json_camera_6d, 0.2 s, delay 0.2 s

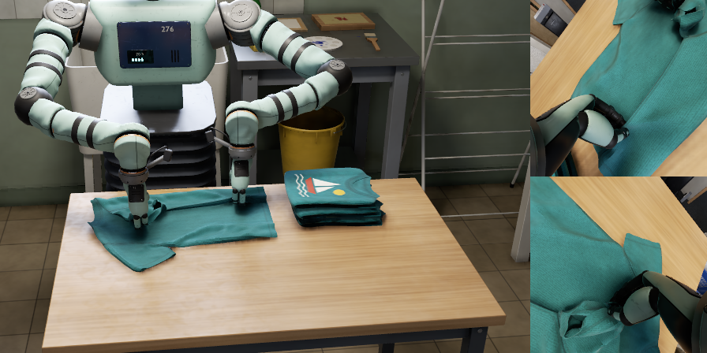R -284 97 1794, -7 49 87, 6 87 -49, 0, tips 12 34 103, 17 46 105, 4 46 104. L -68 52 1900, -6 60 80, -10 -80 59, 0, tips 14 -36 102, 18 -47 105, 4 -45 104. Base. Camera 941, 2 -89 -46
{"right": {"position": [-0.284, 0.097, 1.794], "rotation": [0.996, -0.019, 0.091, 0.062, 0.872, -0.486], "gripper": 0.000, "thumb": [0.012, 0.034, 0.103], "index": [0.017, 0.046, 0.105], "middle": [0.004, 0.046, 0.104]}, "left": {"position": [-0.068, 0.052, 1.900], "rotation": [-0.993, 0.043, -0.107, -0.098, -0.799, 0.593], "gripper": 0.000, "thumb": [0.014, -0.036, 0.102], "index": [0.018, -0.047, 0.105], "middle": [0.004, -0.045, 0.104]}, "base": [0.000, 0.000, 0.000]}

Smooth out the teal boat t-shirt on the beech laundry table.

{"right": {"position": [-0.283, 0.099, 1.788], "rotation": [0.996, -0.021, 0.090, 0.067, 0.830, -0.553], "gripper": 0.020, "thumb": [0.012, 0.021, 0.104], "index": [0.018, 0.057, 0.105], "middle": [0.003, 0.058, 0.105]}, "left": {"position": [-0.068, 0.052, 1.900], "rotation": [-0.993, 0.042, -0.106, -0.097, -0.798, 0.595], "gripper": 0.000, "thumb": [0.015, -0.046, 0.098], "index": [0.017, -0.038, 0.101], "middle": [0.004, -0.042, 0.103]}, "base": [0.000, 0.000, 0.000]}
